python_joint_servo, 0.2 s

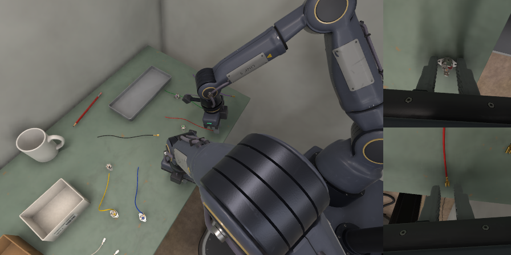R joints 3 54 17 92 141 -65 22, 441 -145 883, -30 -9 -95, 28 -96 0, 19. L joints -20 53 -7 101 -25 35 137, 452 81 864, -1 1 -100, -99 -16 1, 26. Torso joints 571. Camera 359 269 1548, 21 -47 -86, -84 -53 8
right.servo_j([0.058, 0.944, 0.290, 1.608, 2.470, -1.135, 0.382])
right.gripper.move(0.019)
left.servo_j([-0.352, 0.921, -0.125, 1.769, -0.437, 0.609, 2.386])
left.gripper.move(0.026)
torso.move(0.571)

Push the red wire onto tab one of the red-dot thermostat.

right.servo_j([0.063, 0.975, 0.280, 1.602, 2.453, -1.108, 0.388])
right.gripper.move(0.015)
left.servo_j([-0.353, 0.922, -0.126, 1.769, -0.437, 0.608, 2.387])
